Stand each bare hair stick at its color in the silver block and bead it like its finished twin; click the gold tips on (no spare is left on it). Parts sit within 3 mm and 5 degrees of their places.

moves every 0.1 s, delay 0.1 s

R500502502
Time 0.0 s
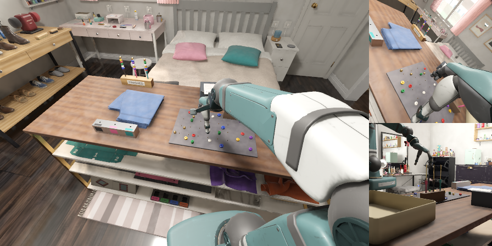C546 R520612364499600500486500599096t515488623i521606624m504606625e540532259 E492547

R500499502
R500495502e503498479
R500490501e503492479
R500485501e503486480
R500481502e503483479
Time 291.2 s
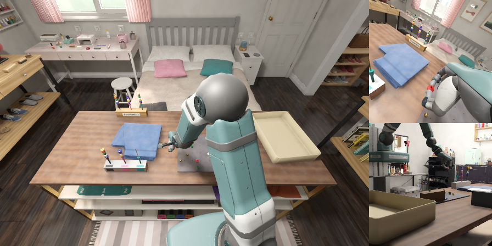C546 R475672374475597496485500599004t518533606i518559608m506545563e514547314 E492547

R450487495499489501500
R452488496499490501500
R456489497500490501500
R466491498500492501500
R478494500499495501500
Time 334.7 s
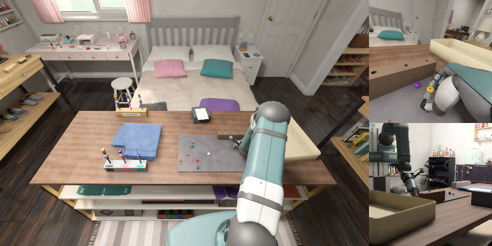C546 R584712409471586541581500558005t518530606i519557608m506544573e567587346 E492547

Rt500506497i501492496m500500497
Rm500500497
Rm500500497
hold
Rm500500497
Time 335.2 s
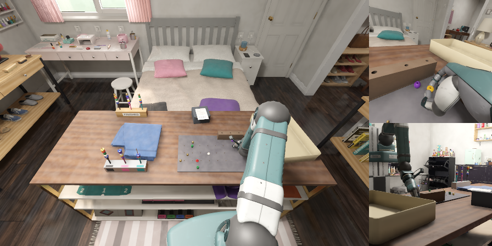C546 R584712409471586541581500558003t519532606i518558608m506544568e567587346 E492547

R495496502
R496483498
R493468497t499503498i502492497m500500497
R488457499499500500500t499501499i501494498
R475460499499497500500m500501498
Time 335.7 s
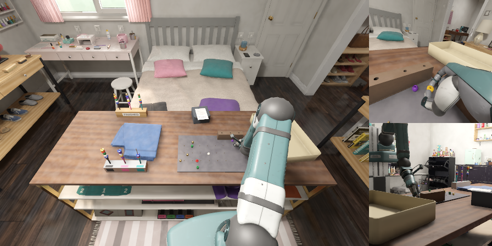C546 R584702406471587541582500558003t519533607i519558609m506544564e565575340 E492547

R459473495500494500500i501493496
R447484492500492500500t499503498
R443488491500491500500t499504497i502492495
R442490490500490500500t499505497i502491496
R442491490499490500500i501491495
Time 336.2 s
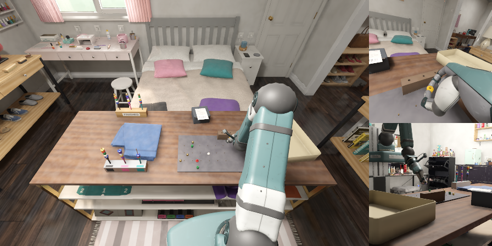C546 R563688401466587537573499568004t519532607i519558608m506545563e553563336 E492547

R442491490499489500500t499505497
R442490490500489500500
R442490489500489501500
R442491489500488501500
R444491489500488500500
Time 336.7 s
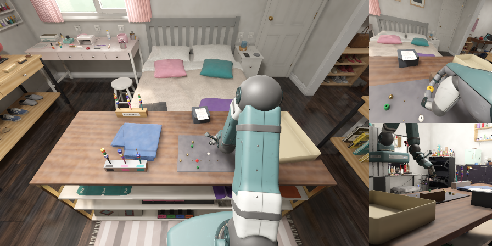C546 R538683394460587530560500580004t518532607i518558609m506545563e542557332 E492547

R444490489499488500500
R445490488499488501500
R445491488500487501500
R446491489500487500500
R446491488500487500500
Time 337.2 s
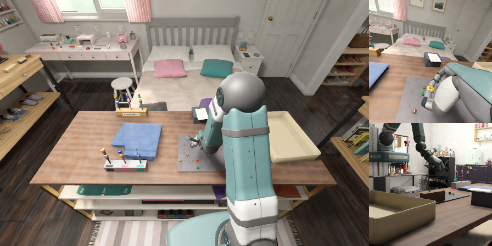C546 R506676386454587519538500593004t518532607i518558609m506545563e526551324 E492547

R447490488500487501500
R447490488500487501500
R448490489499487501500
R449490489499488501500
R450490489500488501500
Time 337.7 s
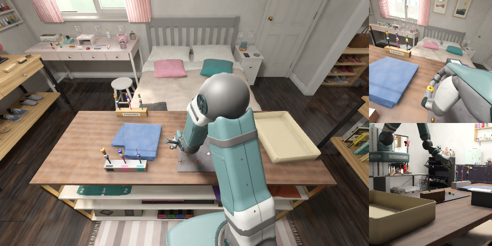C546 R478670378451587508515500599004t518532607i518558609m506545563e516548317 E492547

R450490490500488501500
R451490491499488501500
R453490491499489501500
R461492493500491501500
R473494496500493501500
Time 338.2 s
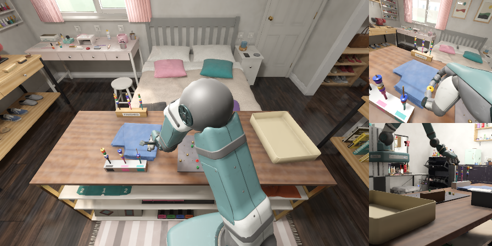C546 R450664371450587498495500600004t518532607i518558609m506545563e507548311 E492547

R483497499499495500500
R492499502t499504497i502492496m500501499
R499500504t498501498i501494497
R502500506500499501500i501495498m500500501
R504501506t499500499
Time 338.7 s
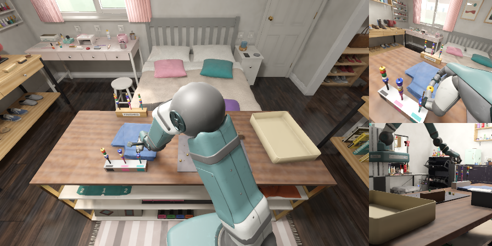C546 R442662368450587494489500599005t518532607i518558609m506545562e505548310 E492547

Ri501494497m500499502
hold
hold
hold
R503502507
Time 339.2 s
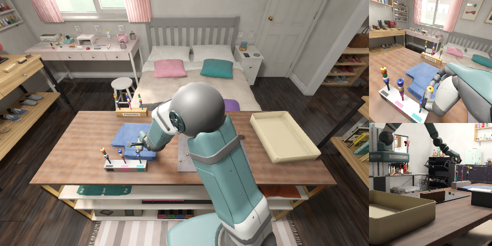C546 R442663368450587495489500599005t518531607i518557608m506544564e505548310 E492547

R501503507
R500504507500499500500
R501504507
R502505507500499500500
R502505507
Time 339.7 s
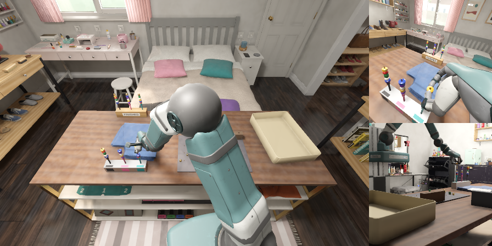C546 R440664368450587494488500599005t518531607i518557608m506544564e504549310 E492547

R503506507
R504506506
R505507506
R506507507
R505507507
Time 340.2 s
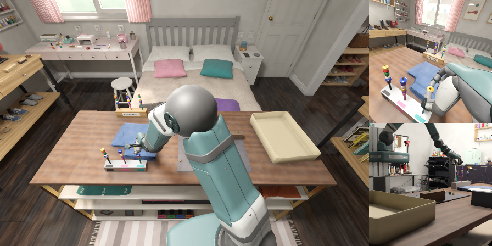C546 R439666368450587494488500599005t518531607i518557608m506544564e502551312 E492547

R505506507
hold
hold
hold
R505513505499499500500
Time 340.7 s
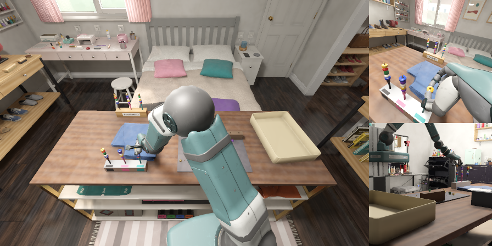C546 R439668368450587494488500599005t518531607i518557608m506544564e501551313 E492547

R504524505
R503528505
R504524505500499501500
R505515505
hold
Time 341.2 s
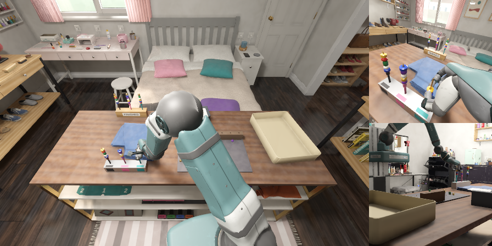C546 R438678367450587493487500599005t518531607i518557608m506544564e497557317 E492547

hold
hold
R506500507i501498499
R506497507t501500500i500499500
R506485506t500498500i500502500
R506473506t499495501i499504499
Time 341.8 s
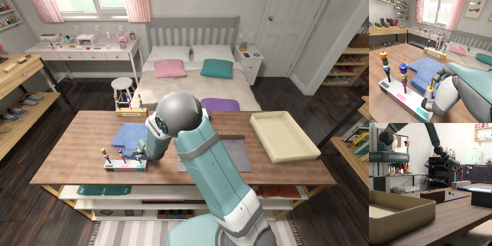C546 R438677367450587493487500599006t518530607i518558609m506544564e498556316 E492547

R510461507500500500500t499492500i499511499m500499502
R516459509499501500500t499493499i499510499m500499506
R532481511499505500500t500499499i499506500m500499507
R546507514499507500500t500503499m500500506
R552520516500509500500m500500504
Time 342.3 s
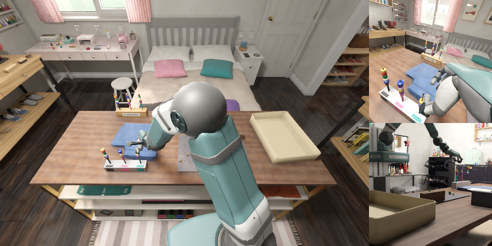C545 R446662369450587496492500600017t517523607i517568608m506543570e508547310 E492547

R553523515500509501500m500500503
R554525514500510500500
R554525514499510500500
R553524514500510500500
R553524513500511500500
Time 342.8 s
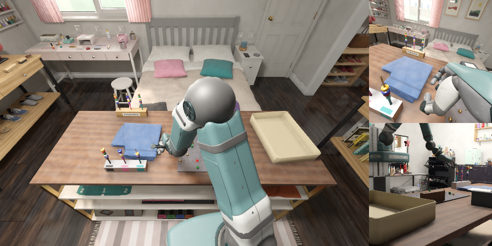C546 R469673373450586504509500600014t517526606i517568608m506543574e512550317 E492547

R553525512500511500500
R553524513500511500500
R552524512500512500500
R552524511500512500500
R552524511500512499500
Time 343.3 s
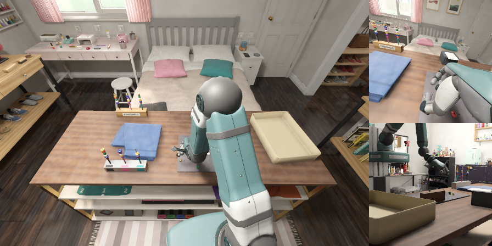C546 R495685379451586515529500596014t517526606i517568608m506543574e520557330 E492547

R551524511500512499500
R550524511500512500500
R549525510500512500500
R547524510500512499500
R544522509500511499500
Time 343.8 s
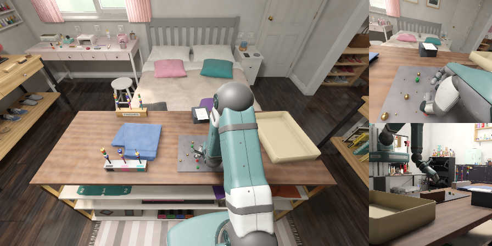C546 R522697384456586525550500587014t517526606i517568608m506543574e533568341 E492547

R534517507500509499500
R524513505500506500500
R514509504500504499500
R507505503
R502503502
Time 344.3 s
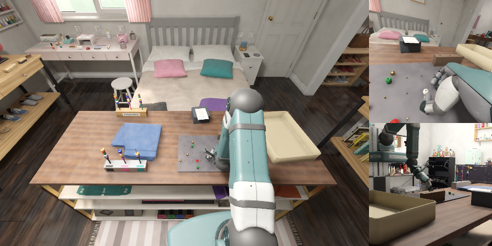C546 R538705387460586531561500579014t517526606i517568608m506543574e543575345 E492547

R499503501500501500500
hold
hold
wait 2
R497501501
R498501500
